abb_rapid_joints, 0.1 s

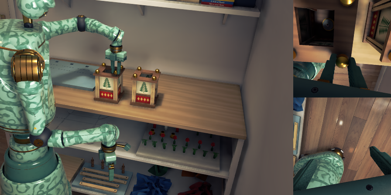R joints 6 -2 11 102 136 123 126, 371 -297 680, 0 0 -100, 0 -100 0, 110. L joints 101 37 -92 100 126 -107 150, 496 160 980, 0 0 -100, 79 -61 0, 25. Torso joints 306. Base. Camera 180 -1328 1625, 29 84 -47, 95 -29 6
T_ROB_R: MoveAbsJ [5.9,-1.5,11.4,101.8,136.5,122.9,125.8], vmax, fine, tool0;
T_ROB_R: g_MoveTo 110.0;
T_ROB_L: MoveAbsJ [100.7,36.7,-92.4,100.2,125.7,-107.2,150.1], vmax, fine, tool0;
T_ROB_L: g_MoveTo 24.6;
Set_torso [306.5];
Set_base [0.0,0.0,0.0];

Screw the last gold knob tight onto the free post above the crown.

T_ROB_L: MoveAbsJ [100.5,36.7,-92.4,100.2,125.4,-107.0,150.0], vmax, fine, tool0;
T_ROB_L: g_MoveTo 16.6;
Set_base [-0.1,0.0,0.0];
